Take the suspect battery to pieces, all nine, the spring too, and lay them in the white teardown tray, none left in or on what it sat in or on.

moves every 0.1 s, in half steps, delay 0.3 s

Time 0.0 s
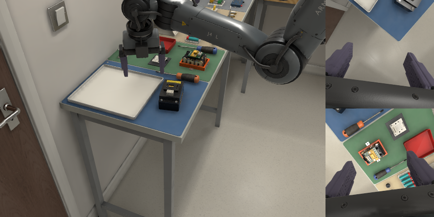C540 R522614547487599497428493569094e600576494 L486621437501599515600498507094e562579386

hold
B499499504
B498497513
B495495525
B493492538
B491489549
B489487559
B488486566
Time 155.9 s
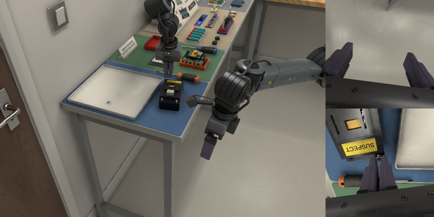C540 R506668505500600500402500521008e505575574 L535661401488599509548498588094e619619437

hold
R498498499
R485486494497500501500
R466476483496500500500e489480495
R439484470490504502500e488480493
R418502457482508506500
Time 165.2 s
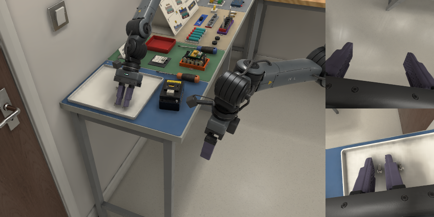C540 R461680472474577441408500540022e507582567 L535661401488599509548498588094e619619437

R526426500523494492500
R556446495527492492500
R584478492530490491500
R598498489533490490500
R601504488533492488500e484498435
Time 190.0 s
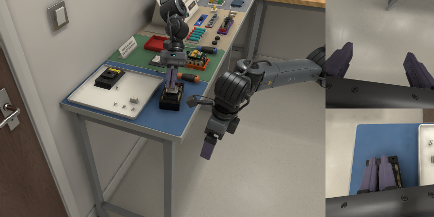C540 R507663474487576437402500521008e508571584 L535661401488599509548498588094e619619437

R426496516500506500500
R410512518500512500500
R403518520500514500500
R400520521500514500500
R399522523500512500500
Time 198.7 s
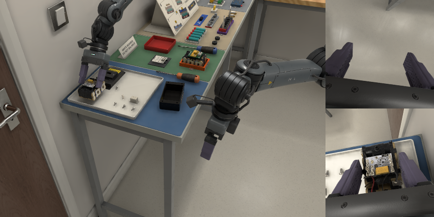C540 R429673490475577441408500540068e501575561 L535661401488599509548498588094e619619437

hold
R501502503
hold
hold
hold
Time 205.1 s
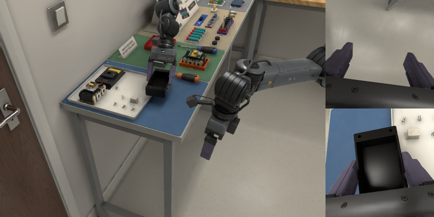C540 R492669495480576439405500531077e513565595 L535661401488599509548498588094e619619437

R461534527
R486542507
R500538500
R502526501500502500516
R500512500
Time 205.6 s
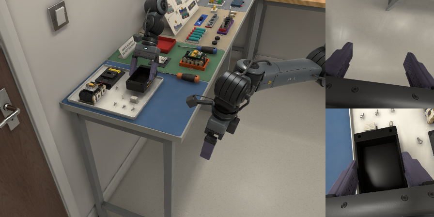C540 R478675505475576441408500540077e513567595 L535661401488599509548498588094e619619437

Re495498496
hold
hold
hold
hold
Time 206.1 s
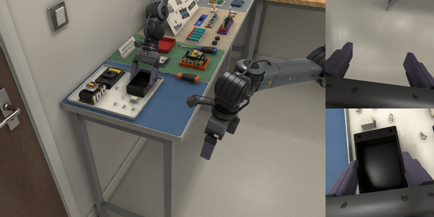C540 R478678505474576441409500541085e513568594 L535661401488599509548498588094e619619437

hold
R502476505
R504448510
R508426523
R513412531
R517408542
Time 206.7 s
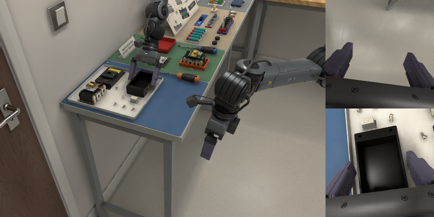C540 R478675506474576441409500541093e513564597 L535661401488599509548498588094e619619437

R520414545
R517434537
R513456525
R506478511
R501492503
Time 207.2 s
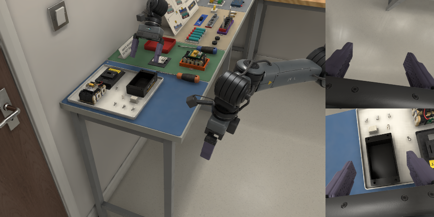C540 R482652516474576441409500541093e522547611 L535661401488599509548498588094e619619437

hold
hold
hold
hold
hold
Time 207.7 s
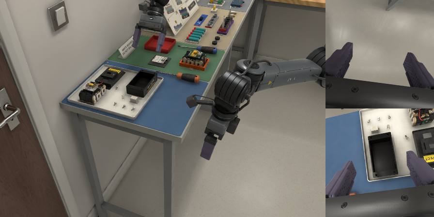C540 R484647518474576441409500541093e524545613 L535661401488599509548498588094e619619437

hold
hold
hold
hold
hold
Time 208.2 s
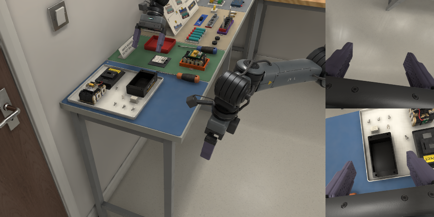C540 R484647518474576441409500541093e524545613 L535661401488599509548498588094e619619437

hold
hold
hold
hold
hold
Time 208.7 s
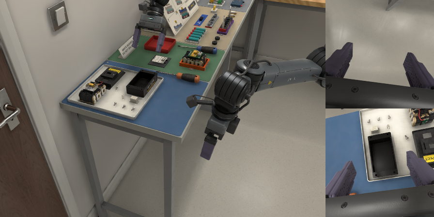C540 R484647518474576441409500541093e524545613 L535661401488599509548498588094e619619437

done
